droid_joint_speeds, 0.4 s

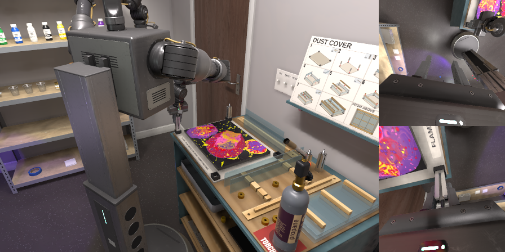R joints 71 -4 -105 84 -61 -24 113, 448 86 932, 13 22 -97, -86 51 0, 24. L joints 142 38 -130 119 -67 32 -54, 452 301 1304, 0 0 -100, -60 -80 0, 50. Torso joints 916. Base. Camera -528 -733 1588, 70 53 -48, 58 -81 -3

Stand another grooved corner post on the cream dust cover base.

[-0.04, -0.01, -0.02, -0.06, 0.05, -0.01, -0.06, 0.87, 0.00, 0.00, 0.00, 0.00, 0.00, 0.00, 0.00, 0.55, 0.000, 0.000, 0.000, 0.000]
